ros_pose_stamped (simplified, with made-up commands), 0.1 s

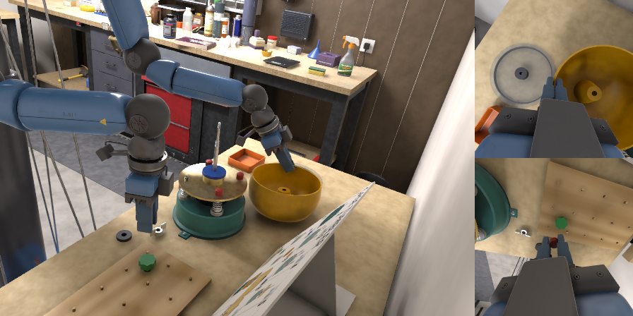R 511 -45 111, 0 0 -100, 41 -91 0, 17. L 623 408 92, 52 25 -82, 33 -94 -8, 6. Camera 904 -464 572, -40 79 -47, 85 51 12
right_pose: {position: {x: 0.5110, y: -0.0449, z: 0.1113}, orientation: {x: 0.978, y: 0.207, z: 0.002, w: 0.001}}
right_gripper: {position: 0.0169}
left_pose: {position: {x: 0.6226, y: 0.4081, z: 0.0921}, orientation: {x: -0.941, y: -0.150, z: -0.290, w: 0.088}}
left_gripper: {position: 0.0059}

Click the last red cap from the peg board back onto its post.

right_pose: {position: {x: 0.4987, y: 0.0122, z: 0.1350}, orientation: {x: 0.965, y: 0.262, z: 0.002, w: 0.000}}
right_gripper: {position: 0.0000}
left_pose: {position: {x: 0.6226, y: 0.4080, z: 0.0926}, orientation: {x: -0.941, y: -0.151, z: -0.291, w: 0.085}}
left_gripper: {position: 0.0000}
